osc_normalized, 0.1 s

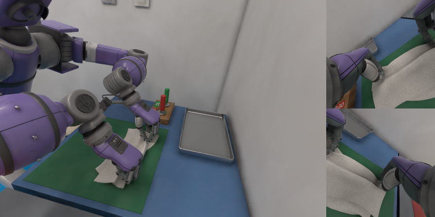R 529 -128 17, 0 0 -100, 100 -1 0, 0, tips 15 39 123, 17 54 125, 6 44 65, -10 42 57. L 531 42 17, 5 0 -100, -100 1 -5, 0, tips 15 -39 124, 17 -54 125, 7 -44 67, -10 -41 59. Base. Camera 661 -401 397, -17 86 -48, 97 24 9

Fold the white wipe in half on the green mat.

[0.000, 0.000, 0.004, 0.000, 0.000, 0.000, 1.00, 0.000, 0.014, -0.005, 0.001, -0.017, -0.004, 0.000, 0.000, -0.008, 0.000, 0.000, 0.000, 0.000, -0.001, 0.005, 0.000, 0.000, 0.000, 1.00, 0.000, -0.026, -0.005, 0.006, 0.023, -0.006, 0.000, 0.000, -0.016, 0.000, 0.001, -0.008, 0.000, 0.000, 0.000]
